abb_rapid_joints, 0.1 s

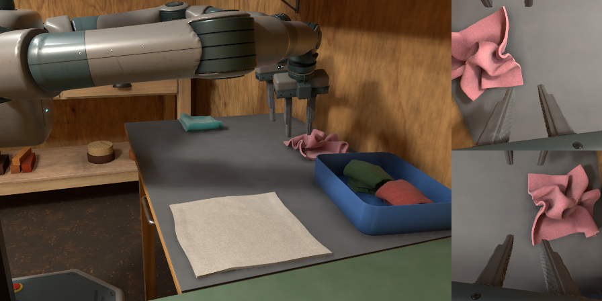R joints 100 30 -99 77 -79 71 -32, 762 -142 890, 18 24 -95, 96 -23 12, 43. L joints 100 5 -100 56 98 -83 -45, 773 1 891, 13 -1 -99, -99 10 -13, 37. Torso joints 567. Base. Camera 275 -1039 1203, 28 89 -35, 96 -29 3
T_ROB_R: MoveAbsJ [100.2,29.7,-99.0,76.8,-78.5,70.6,-31.6], vmax, fine, tool0;
T_ROB_R: g_MoveTo 43.0;
T_ROB_L: MoveAbsJ [100.5,4.7,-100.0,56.0,98.3,-83.1,-45.4], vmax, fine, tool0;
T_ROB_L: g_MoveTo 37.3;
Set_torso [566.6];
Set_base [0.0,0.0,0.0];

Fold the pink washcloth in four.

T_ROB_R: MoveAbsJ [100.0,30.0,-98.9,76.8,-79.0,70.2,-32.7], vmax, fine, tool0;
T_ROB_L: MoveAbsJ [100.3,4.3,-99.9,55.8,97.5,-82.2,-45.3], vmax, fine, tool0;
